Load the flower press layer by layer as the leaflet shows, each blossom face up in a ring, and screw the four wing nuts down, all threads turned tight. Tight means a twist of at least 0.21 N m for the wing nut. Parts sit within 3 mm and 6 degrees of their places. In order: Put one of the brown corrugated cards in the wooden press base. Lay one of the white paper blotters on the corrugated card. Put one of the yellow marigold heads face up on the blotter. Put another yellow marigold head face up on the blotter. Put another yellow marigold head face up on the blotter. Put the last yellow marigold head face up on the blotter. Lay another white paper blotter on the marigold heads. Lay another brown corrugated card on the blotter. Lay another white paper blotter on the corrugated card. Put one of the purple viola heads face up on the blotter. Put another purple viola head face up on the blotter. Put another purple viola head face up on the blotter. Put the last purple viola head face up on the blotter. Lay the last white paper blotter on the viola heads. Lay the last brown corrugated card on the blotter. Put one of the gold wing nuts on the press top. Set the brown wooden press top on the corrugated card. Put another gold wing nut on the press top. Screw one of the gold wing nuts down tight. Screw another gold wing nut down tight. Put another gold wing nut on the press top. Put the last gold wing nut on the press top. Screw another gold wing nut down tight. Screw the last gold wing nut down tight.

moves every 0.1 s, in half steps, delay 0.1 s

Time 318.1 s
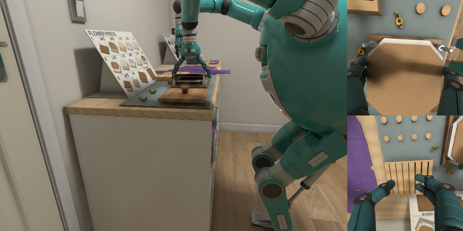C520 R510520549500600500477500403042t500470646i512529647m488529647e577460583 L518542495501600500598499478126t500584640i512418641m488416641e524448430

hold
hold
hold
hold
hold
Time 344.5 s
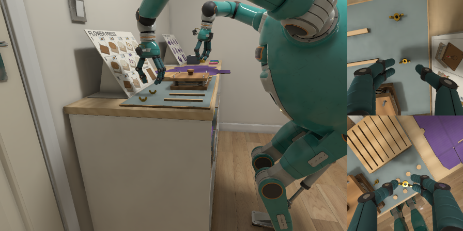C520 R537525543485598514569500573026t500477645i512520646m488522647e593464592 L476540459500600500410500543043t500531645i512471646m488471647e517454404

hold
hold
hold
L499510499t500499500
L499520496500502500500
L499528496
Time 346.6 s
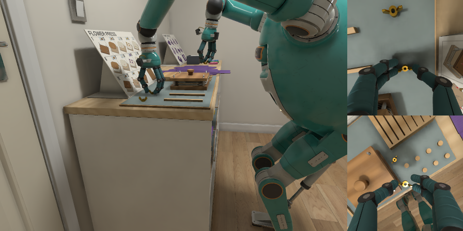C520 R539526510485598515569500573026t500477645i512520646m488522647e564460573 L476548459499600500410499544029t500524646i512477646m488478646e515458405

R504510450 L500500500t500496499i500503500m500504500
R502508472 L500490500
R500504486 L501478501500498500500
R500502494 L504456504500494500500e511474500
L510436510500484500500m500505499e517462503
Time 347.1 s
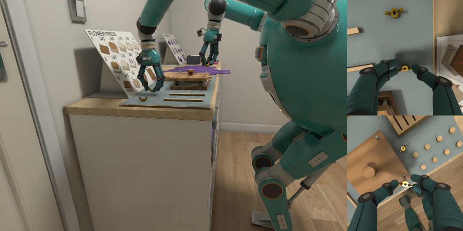C520 R539528502485598514569500573026t500477645i512520646m488522647e558460567 L476543459499600500409499542026t500522645i512480646m488478647e517455404

L520424520499468499500
L533428529499450499500e520464505
L546446542500428500500
L554468550500412500500
L559484557499408499500e513480532
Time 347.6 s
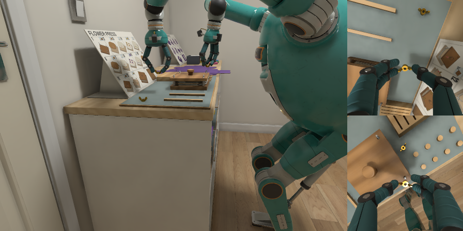C520 R539528502485598514569500573026t500477645i512520646m488522647e558460567 L486527468499600500401499488026t500523645i512480646m488478647e523444408

L557496556499414499500e502498527
L549506545500434497500e503498525
L536508532501456499500e502500521
L522508521500478500500e497506511
L510506510e494510503
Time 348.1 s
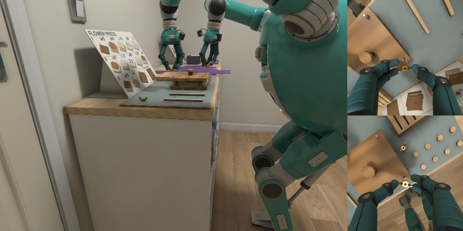C520 R539528502485598514569500573026t500477645i512520646m488522647e558460567 L498528479500600500420500439026t500523645i512480646m488478647e523443415

L503506503
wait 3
L500500500
hold
hold
R499502501 L501500499500498500500
R497504503501498501500 L503502494
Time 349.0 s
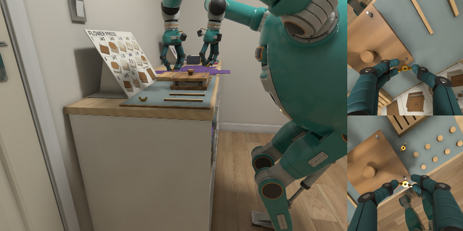C520 R539528502485598514568500573026t500477645i512520646m488522647e558460567 L498529480500600500421500439026t500523645i512480646m488478647e523444415

R496506504503496500500 L504504493501496499500
R496508504503494500500 L504506493
R494508503503494500500 L504506493503496500500
R496508504 L504506493503496500500
R497508503501498501500 L504508493
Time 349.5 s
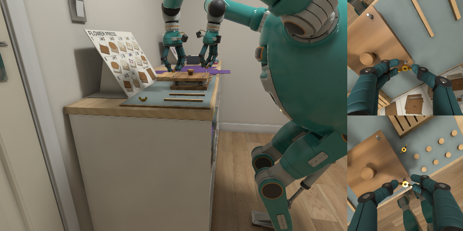C520 R538530503484598516565498576026t500477645i512520646m488522647e558461567 L499530478500600502423501437026t500523645i512480646m488478647e523444412

R499510501 L503510497
R500510500 L501512499
R500510500 L500512500
R500510500 L500510500
R500510500 L500510500
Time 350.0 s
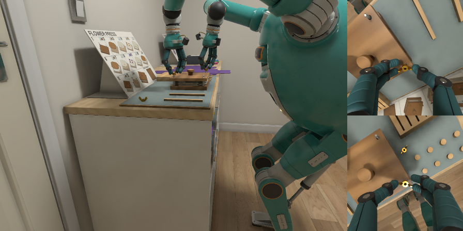C520 R538532504484597516565498576026t500477645i512520646m488522647e557463567 L500533477501600502423502436026t500523645i512480646m488478647e522445412

R500506500 L500508500
R500502500
hold
R500500500 L500500500
hold
Rt500501500m500499500 Lt500499500m500502499
Rt500499500m500499500 Lt500501500m500501500
Rt500498500i500502500m500502500 Lt500502500i500498500m500498500
Rt500497500i500503500m500503500 Lt500503500i500497500m500497500
Rt500496500i500505500m500504500 Lt500504500i500495500m500496500
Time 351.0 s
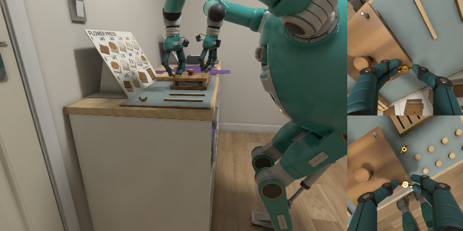C520 R538533504484597516565498576029t500476645i512521646m488523647e557463567 L500534477501600502423502436029t500524646i512479646m488477647e522446412

Ri500505500m500504500 Lt500504500i500495500m500495500
Li500496500
Rt500499500i500503501 Lm500498499
Rt500499500 Li500498500m500500499
hold
R503500500497492494500 L500500500499476499500
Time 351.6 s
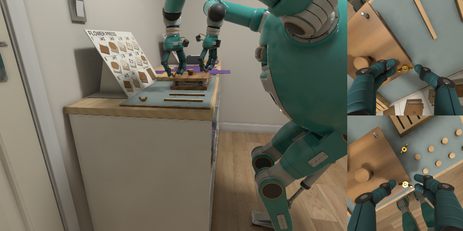C520 R538533504484597516565499576038t500472646i512527647m488527647e557463567 L500534477501600502423502436039t500529646i512473646m488472647e522446412

R504500499487476485500 L501500504497434500500e503496508
R507500498483466478500 L503498506497408500500
R507500498483462475500 L503498506497400500500
R506500497486470480500 L501498504497420500500
L501500501500462500500
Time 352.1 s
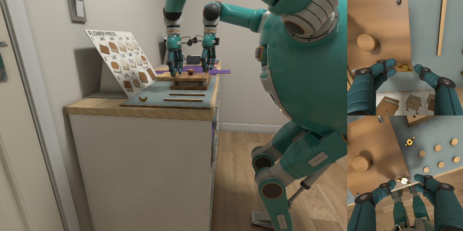C520 R539533503498600502543499590038t500472646i512527647m488528647e561468574 L500534478500600500481500402039t500529646i512472646m488473647e524442417

hold
L500500500500500500500
L500500500
R500500500
hold
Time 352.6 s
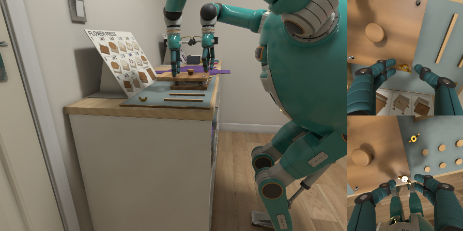C520 R540533503500600500541500591038t500472646i512527647m488528647e561468574 L500534478500600500490500401039t500529646i512472646m488473647e525442417

Rt500509500i500491500m500491500 Lt500491500i500508500m500508500
Rt500502500i500498500m500498500 Lt500488500i500511500m500511500
Rt500505499i500495499m500495499 Lt500498499i500501500m500501500
Rt500505500i500494500m500494500 Lt500495498i500504499m500504499
Rt500505500i500495500m500495500 Lt500499500i500501500m500501500
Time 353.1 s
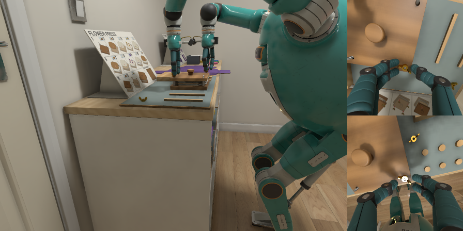C520 R540533503500600500541500591026t500478645i512521647m488521646e561468574 L500534478500600500490500401025t500521645i512479646m488479646e525442417

Rt500504500i500495500m500495500 Lt500495500i500503500m500504500
Ri500498499m500498499 Lt500494499i500504499m500505499
Rt500505499i500495499m500496499 Lt500499500i500502500m500503500
Rt500501500i500499500m500499500 Lt500499500m500501500
Rt500503499i500497500m500497500 Lt500497499i500502499m500502499
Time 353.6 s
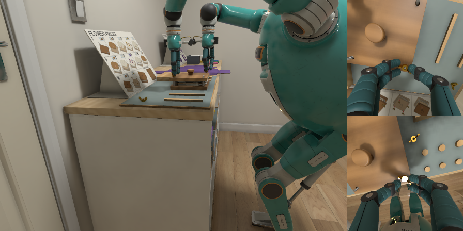C520 R540533503500600500541500591014t500484645i512515646m488516646e561468574 L500534478500600500490500401016t500516645i512483646m488484646e525442417

R501500499500526500500t500499501i500501501m500500501e500494497 L500500500500526500500t500501500i500499500m500500501
R500502497500574500500 L500500497500574500500t500498500i500502500m500502500
R497502494500606500500e498482490 L497500494500608500500t500495499i500504500m500504499
R496502496500616500500i500501500 L496500493500616500500t500493498i500505499m500506498
R494500497500620500500 L496498496501618501500t500504501i500500501m500499500
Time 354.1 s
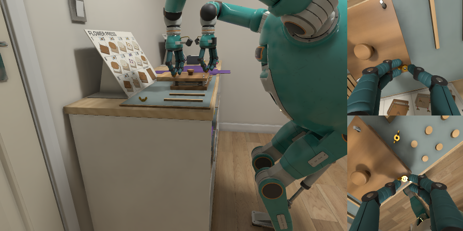C520 R539534502500600500590500544015t500483646i512516647m488516647e561465572 L500534477500600500428500430009t500512644i512486645m488486646e521447412

R494500500500620500500e501486496 L496500499501620501500t500507502i500498501m500498501
R494500500500618500500 L493500499500618500500t500508502m500497501
R494500503500618500500e503486494 L493500499500618500500
R493500504500620500500 L494502500500618500500t500503501m500498501
R494500506501620501500e506482497 L494500500500618500500m500498501e490522493
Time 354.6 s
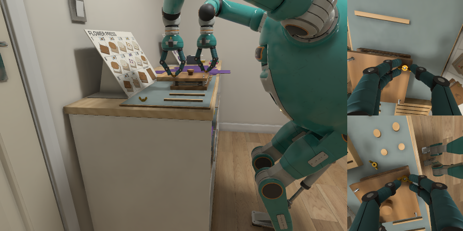C520 R538534502500600500578500438016t500483646i512516647m488516647e561462571 L498534477500600500406500534018t500520646i512485646m488484647e517455408

R497500506501618501500e507480498 L494500503501620499500t500500501
R499500507500618500500 L496500504503620500500t500498500
R500500506499618501500t500500499e508484500 L496500504501618501500t500497499
R500500506499618501500 L499500504501618501500t500497499m500499500
R503500506500620500500e507484496 L500500506501618501500
